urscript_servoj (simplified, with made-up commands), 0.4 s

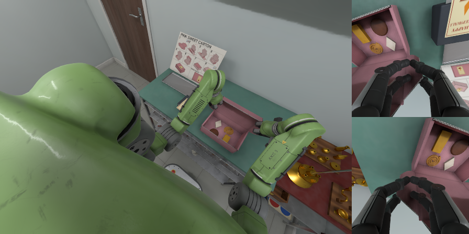R joints -5 -7 49 89 131 137 29, 551 -145 981, 39 9 -92, -27 96 -2, 0, tips 19 -7 146, 18 6 146, -18 7 146, -18 -14 148. L joints -6 -8 52 86 130 138 28, 549 133 981, 37 -9 -93, 28 96 2, 0, tips 18 5 146, 18 -8 146, -18 -5 145, -18 14 148. Torso joints 721. Base. Camera 84 42 1550, 38 31 -87, 64 -77 0
right: servoj([-0.0825, -0.1245, 0.8524, 1.5609, 2.2949, 2.3943, 0.5044])
right: rq_move(255)
right: set_thumb([0.019, -0.007, 0.146])
right: set_index([0.018, 0.006, 0.146])
right: set_middle([-0.018, 0.007, 0.146])
right: set_ring([-0.018, -0.014, 0.148])
left: servoj([-0.1117, -0.1331, 0.9035, 1.5026, 2.2712, 2.4113, 0.4957])
left: rq_move(255)
left: set_thumb([0.018, 0.005, 0.146])
left: set_index([0.018, -0.008, 0.146])
left: set_middle([-0.018, -0.005, 0.145])
left: set_ring([-0.018, 0.014, 0.148])
set_torso([0.721])
set_base([0.000, 0.000, 0.0000])

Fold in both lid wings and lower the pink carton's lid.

right: servoj([-0.1622, -0.1565, 0.7653, 1.6904, 2.2801, 2.2692, 0.7941])
right: rq_move(254)
right: set_thumb([0.019, -0.004, 0.145])
right: set_index([0.018, 0.003, 0.145])
right: set_middle([-0.018, 0.004, 0.144])
right: set_ring([-0.018, -0.004, 0.144])
left: servoj([-0.1762, -0.1595, 0.8321, 1.6163, 2.2590, 2.3205, 0.7369])
left: set_thumb([0.018, 0.003, 0.145])
left: set_index([0.018, -0.005, 0.145])
left: set_middle([-0.018, -0.004, 0.144])
left: set_ring([-0.018, 0.003, 0.144])
set_base([0.000, 0.000, -0.0001])
